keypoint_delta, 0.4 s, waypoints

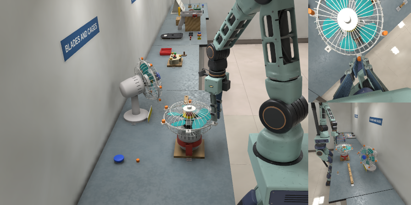R 217 636 1081, 0 100 1, 61 -1 79, 14. Base. Camera 863, -3 46 89, 100 6 0

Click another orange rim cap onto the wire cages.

R502514500508500511492500489 B500499500
